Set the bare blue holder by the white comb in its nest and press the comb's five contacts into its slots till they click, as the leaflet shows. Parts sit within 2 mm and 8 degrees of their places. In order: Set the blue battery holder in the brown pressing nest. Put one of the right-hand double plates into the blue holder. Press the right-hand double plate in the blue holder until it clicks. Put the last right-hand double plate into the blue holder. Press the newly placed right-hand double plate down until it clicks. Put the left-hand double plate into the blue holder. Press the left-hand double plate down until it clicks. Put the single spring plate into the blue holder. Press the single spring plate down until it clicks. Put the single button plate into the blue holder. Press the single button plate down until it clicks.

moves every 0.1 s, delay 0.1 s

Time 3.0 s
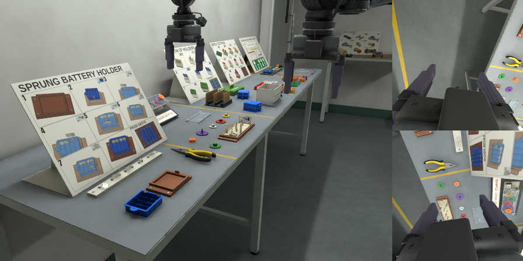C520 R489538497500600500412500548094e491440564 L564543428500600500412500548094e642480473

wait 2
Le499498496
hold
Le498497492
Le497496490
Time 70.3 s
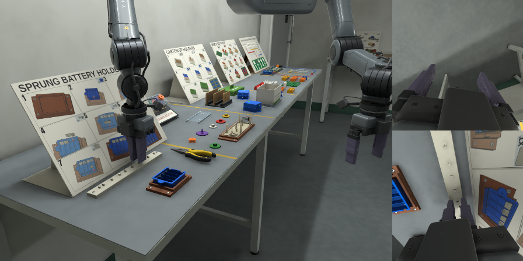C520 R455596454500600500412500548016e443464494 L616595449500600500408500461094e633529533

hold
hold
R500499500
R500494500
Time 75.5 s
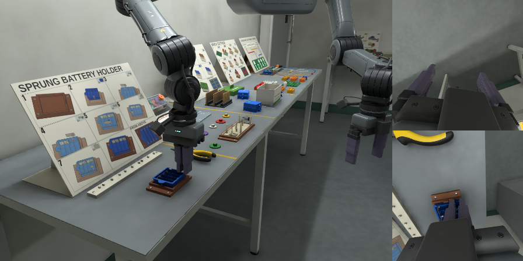C520 R489594432500600500588500452012e454484483 L616595449500600500408500461094e633529533

R498501495504500498500
R495502488511500495500
R496501487512500494500
R499500493506500496500
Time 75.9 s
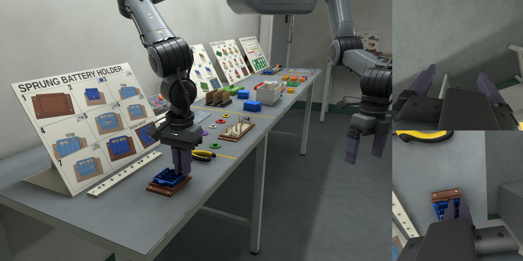C520 R488595430504600508588501452012e458487480 L616595450500600500408500461094e633529533

R500501499502500498495
hold
R500500500
hold
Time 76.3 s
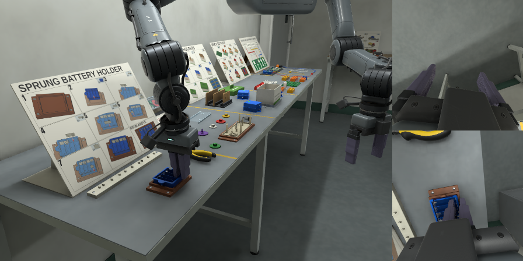C520 R488595428508599514588499452012e461489478 L616595450500600500408500461094e633529533

hold
hold
R500500500500500501497
hold
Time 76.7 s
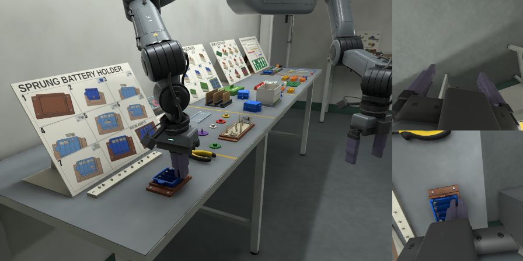C520 R488595428508599514588500452004e461489478 L616595449500600500408500461094e633529533

R500500500497500501500
R500501500493500504500
R499502501492500504500
R500503501495500503500
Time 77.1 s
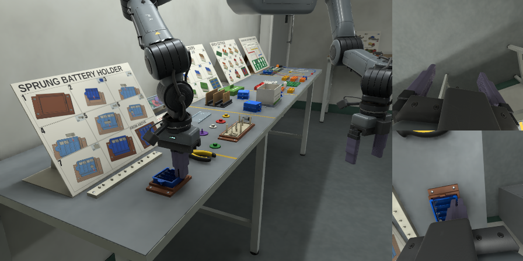C520 R488595428504600507588500452003e459488479 L616595449500600500408500461094e633529533

R500504501
R501504501499500500500
hold
hold
